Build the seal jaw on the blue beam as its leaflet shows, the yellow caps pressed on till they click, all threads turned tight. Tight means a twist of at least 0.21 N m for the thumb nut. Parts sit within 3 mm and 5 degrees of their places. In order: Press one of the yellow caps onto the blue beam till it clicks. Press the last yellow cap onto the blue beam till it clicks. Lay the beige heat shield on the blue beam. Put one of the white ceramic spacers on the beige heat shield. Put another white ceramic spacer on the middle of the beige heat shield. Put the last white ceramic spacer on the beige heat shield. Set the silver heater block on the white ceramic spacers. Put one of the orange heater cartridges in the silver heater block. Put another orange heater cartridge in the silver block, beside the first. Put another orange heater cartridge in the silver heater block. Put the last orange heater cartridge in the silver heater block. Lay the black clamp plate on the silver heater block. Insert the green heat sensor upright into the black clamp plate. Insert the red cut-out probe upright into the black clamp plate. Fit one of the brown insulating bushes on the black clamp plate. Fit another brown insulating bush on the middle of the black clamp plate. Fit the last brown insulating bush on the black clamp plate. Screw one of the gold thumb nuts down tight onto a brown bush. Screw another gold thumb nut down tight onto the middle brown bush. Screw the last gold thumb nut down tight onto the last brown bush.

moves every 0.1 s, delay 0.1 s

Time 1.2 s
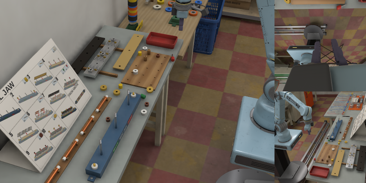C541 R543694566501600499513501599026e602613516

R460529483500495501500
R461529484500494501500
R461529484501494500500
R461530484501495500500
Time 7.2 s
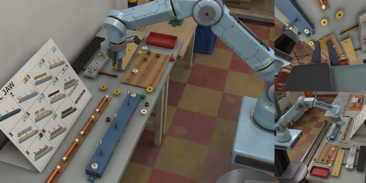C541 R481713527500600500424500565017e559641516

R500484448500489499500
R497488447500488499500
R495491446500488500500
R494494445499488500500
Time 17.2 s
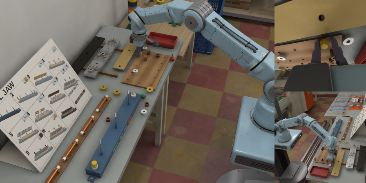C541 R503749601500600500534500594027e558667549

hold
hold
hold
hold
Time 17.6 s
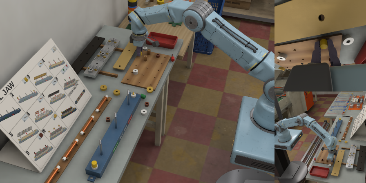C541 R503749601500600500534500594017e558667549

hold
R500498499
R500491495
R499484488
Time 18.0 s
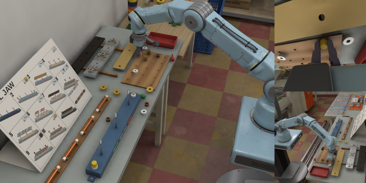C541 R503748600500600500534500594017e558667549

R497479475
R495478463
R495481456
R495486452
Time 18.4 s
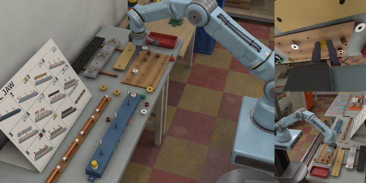C541 R501739588500600500534500594017e559657542

R495489449
R495491449
R494494449
R494495449
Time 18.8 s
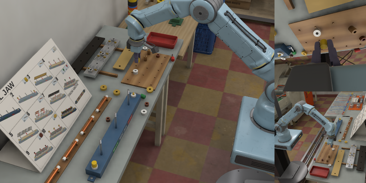C541 R499735566500600500534500594017e560646528

R494496448
R494498449
R494499450
R495500451
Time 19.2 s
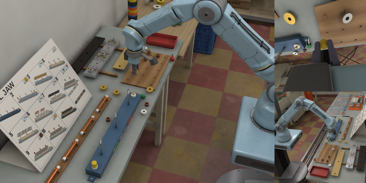C541 R497734546500600500534500594017e560640516

R495501455
R495503460
R496505468
R498506476
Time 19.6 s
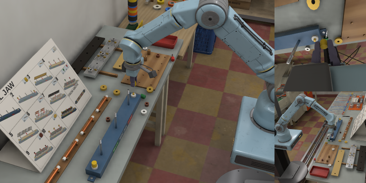C541 R495734524500600500534500594017e560637505

R499508486499501500500
R499508494
R499505499500500500500
hold
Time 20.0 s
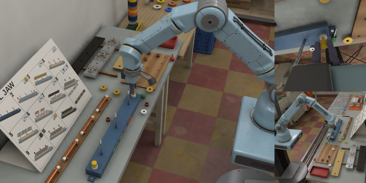C541 R495738519500600500534500594017e559638502

hold
R500501500
R500503500
R500506500
R500507501
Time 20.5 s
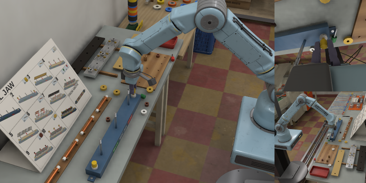C541 R495738519500600500534500594017e558638502

R500506501
R500506500
R500506500
R500505500
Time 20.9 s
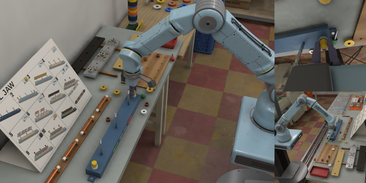C541 R495741519500600500534500594017e557640502

R500506500
hold
R500504500
R500502500
R500500500
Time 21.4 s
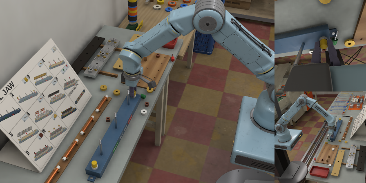C541 R495741519500600500534500594017e557640502

R500498500
R500497500
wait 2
R500497500500500500510
R500497500500500500507
hold
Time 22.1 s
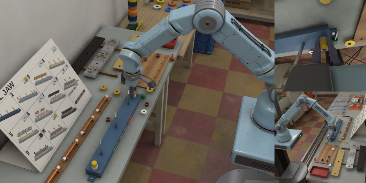C541 R495741519500600500534500594020e557640502

hold
R500499500
R500496499
R500491500500498500500
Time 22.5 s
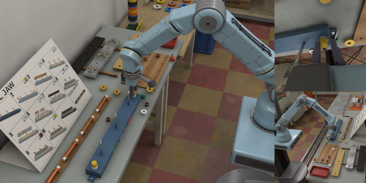C541 R495740519500600500534500594024e557639502

R500485503500496500500
R500485511500492500500
R500489519500486500500
R501493527500483500540
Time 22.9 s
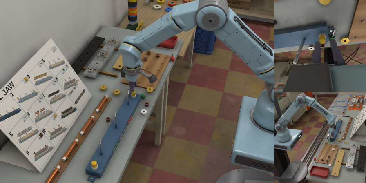C541 R495735521500600500528500596024e560637503

R501496532500481500500
R501499534500481500500
R501501535500481500500
R501501536500481500500
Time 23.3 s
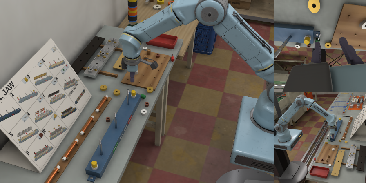C541 R495733534500600500500500600052e561638513

R501501537500481500500
R501502538500481500500
R502503537500482500500
R501503537500482500500
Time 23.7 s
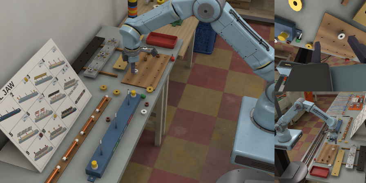C541 R495733550501600500471501596064e561642524

R501503537500481500500
R501504537500481500500
R502504537500481500500
R501504537500481501500
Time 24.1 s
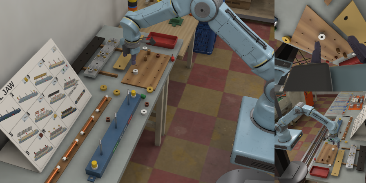C541 R495735564501600500448501586064e561648535

R501504536500481501500
R501505536500481500500
R501506536501482500500
R501507535501481500500
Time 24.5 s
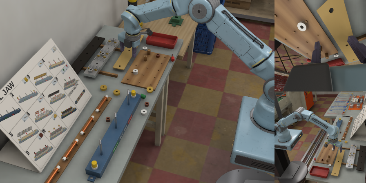C541 R495737582501600499424501564064e562657545

R501507532500481500500
R501508527500483500500
R500508520500485501500
R500506512500490501500
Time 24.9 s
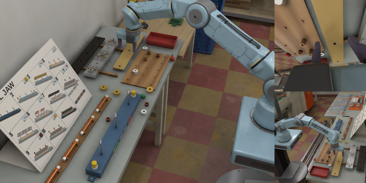C541 R496740596501600500409501541064e561667553

R500503505500496500500
hold
hold
R500504500
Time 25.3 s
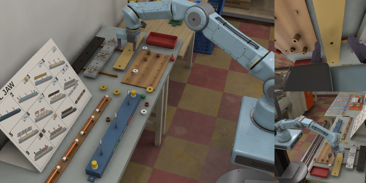C541 R496742600500600500405500532064e561671555

R500508500
R501511500
R500512500
R499511500
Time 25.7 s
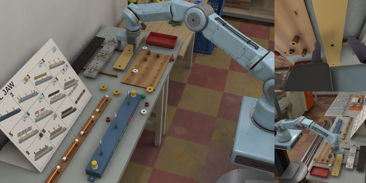C541 R496745600500600500405501532064e561672556

R498509500
R498505501
hold
R499501500
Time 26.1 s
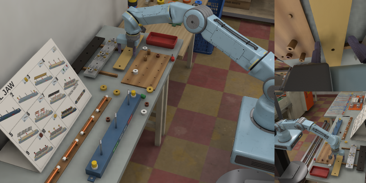C541 R495748600500600500405500532064e560674556

hold
R500500500500500500482
hold
hold
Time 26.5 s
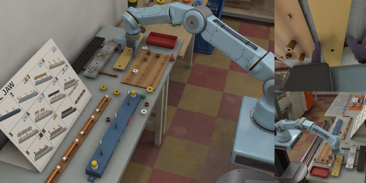C541 R495749600500600500405500532061e560675556

hold
hold
hold
R499495497
R499487491
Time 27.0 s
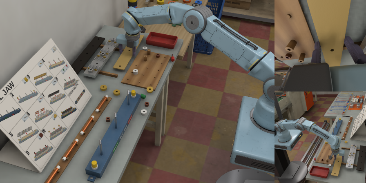C541 R495748600500600500405501532055e560675556

R498478480
R496473466
R495474456
R495477451
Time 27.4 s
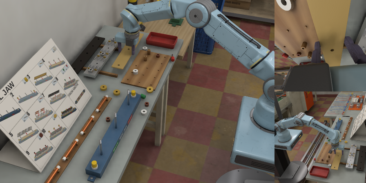C541 R494741591500600500405500532055e561665551

R495480449
R494482447
R494484447
R495485447
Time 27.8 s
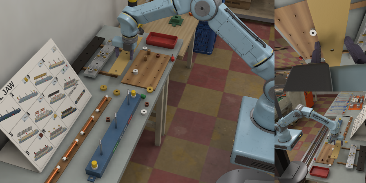C541 R492732569500600500405500532055e562651540

R495486448
R494487447
R494488447500501500500
R495489447
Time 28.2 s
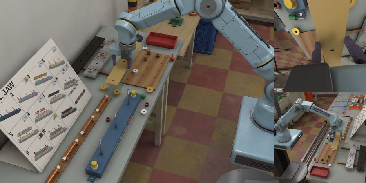C541 R490725542500600500406500533055e563642528

R495489447
R494490446
R494491445
R494491446
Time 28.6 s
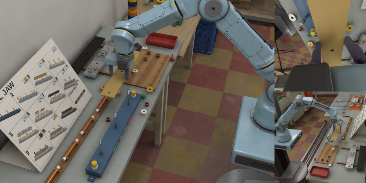C541 R488721519500600500406500533055e563637516

R494492446
R494493445
R494495445
R495496448
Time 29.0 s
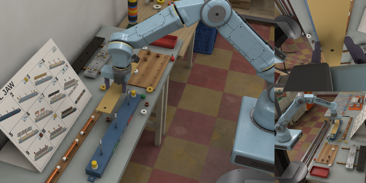C541 R485718495500600500406500533055e561636504

R495499449
R495501453
R496505463
R497508473
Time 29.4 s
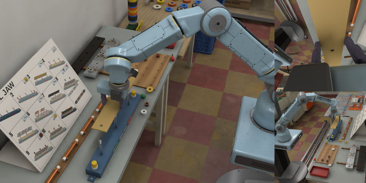C541 R484718474500600500406500533055e558638493

R499510483500501500500
R499510491
R500507497
hold
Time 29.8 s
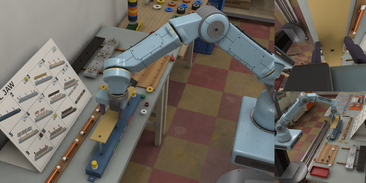C541 R483722467501600500406501534055e556640489

R500500500
hold
hold
R500502500
R500504500
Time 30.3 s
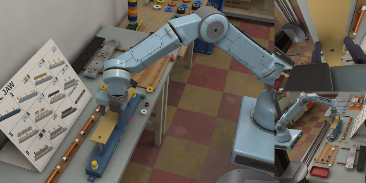C541 R483723467501600500406501534055e556641489

R500505500
R500504500
R500503500
hold
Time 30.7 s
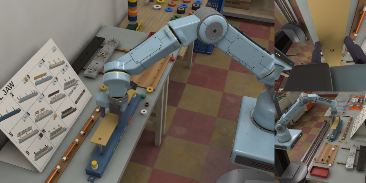C541 R483725467501600500406501534055e555642489

hold
hold
R500507500
R500515500
R500521501
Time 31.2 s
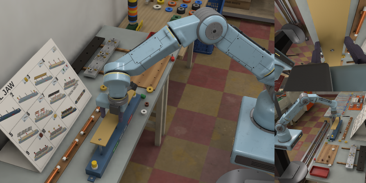C541 R483726467500600500406500534055e555642489

R500522501
R500524500
R500524500
R500521500
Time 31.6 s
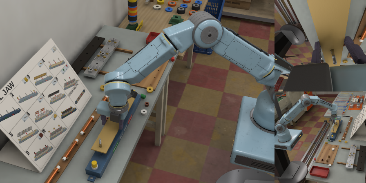C541 R483736467501600500406501534055e551646489

R500517500
R501511500
R500506500
R500502500
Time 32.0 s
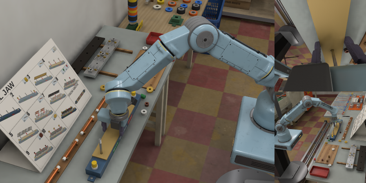C541 R483744467501600500406501534055e549650488

hold
hold
R500501500500500500510
R500501500500500500508
hold
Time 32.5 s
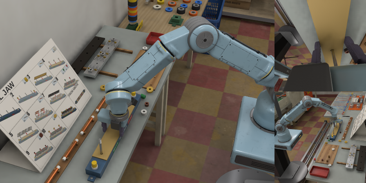C541 R483744467501600500406501534057e549650488

hold
R500499500
R501496499
R502491497
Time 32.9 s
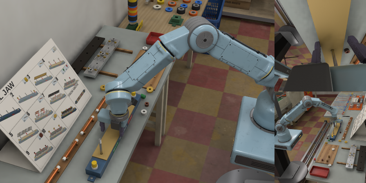C541 R483744467501600500406501534064e549650488

R503484492
R509482483501500499500
R517486473503500499500
R529491472506500498468
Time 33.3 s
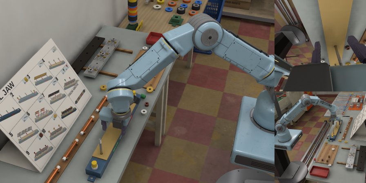C541 R486738462501600501406501534064e552646486

R540495483508500497500
R546498500509500496500
R547501516510500496500
R544504529510500496500
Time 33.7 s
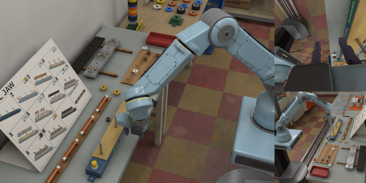C541 R504736457505599513406500534037e560638478

R539505538510499496500
R531506544510499495500
R523507548510500496500
R512509550509500496500
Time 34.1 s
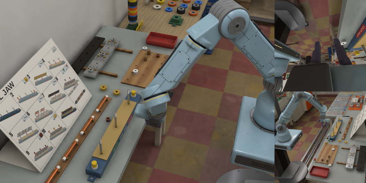C541 R519738475511595528406500534032e567631479

R500509550509500497500
R488509545507500497500
R479507535505500498500
R476506525504500499500
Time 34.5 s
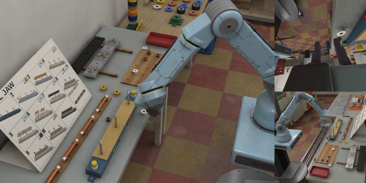C541 R518742495515591539406501534032e564633483

R480504515
R487502508
hold
hold
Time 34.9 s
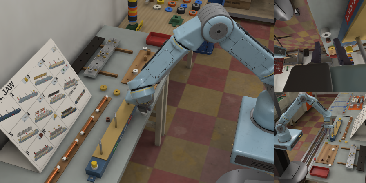C541 R510743501515590541406500534032e558638486

hold
hold
R500504500
R500508500
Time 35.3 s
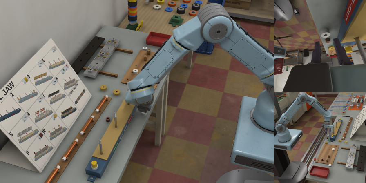C541 R510744501515590541406500534032e558638486

R500512500
R500513500
R499511500
R498508500
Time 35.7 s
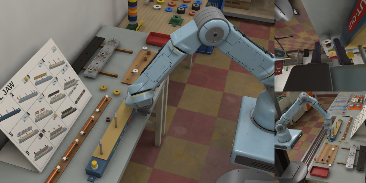C541 R510749501515590541406500534032e556641485

R498505501
R498503501
hold
hold
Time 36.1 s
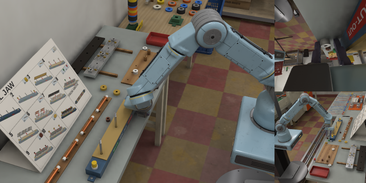C541 R509751501515590541406500534032e555642485

R500500500500500500482
hold
hold
hold
hold
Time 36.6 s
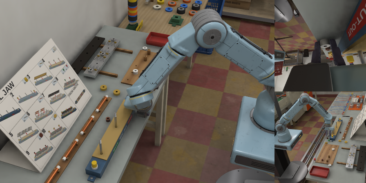C541 R509751501515590541406500534023e554643485

hold
R499498499
R498489497500499500500
R495479493500497500500
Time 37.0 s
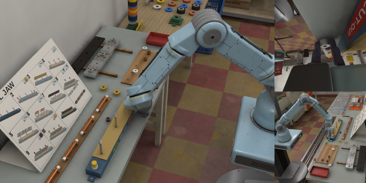C541 R509751501515590541406500534023e555642485

R490469486500495500500
R484464479500493499500
R480462472500492499500
R478465468500492500500
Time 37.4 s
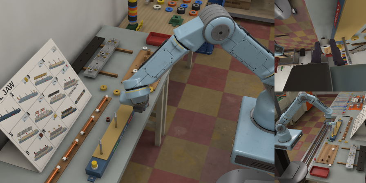C541 R504736494512590542403501525023e559638483

R476468466501492500500
R475470465501491500500
R473472463500491500500
R474474463500491500500
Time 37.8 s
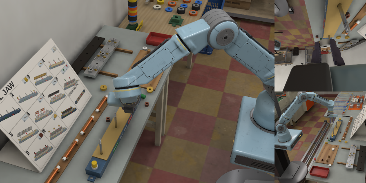C541 R493722478506590544401501513023e560638477

R472477461500491500500
R471481461500490500500
R471486460500490500500
R472493460500490500500
